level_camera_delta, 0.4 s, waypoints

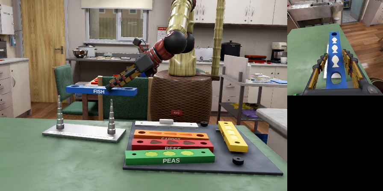R -109 160 972, -79 59 15, 20 1 98, 55. Base. Camera 363, 1 20 98, 100 -3 0

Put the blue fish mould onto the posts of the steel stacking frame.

R435503496500502501489
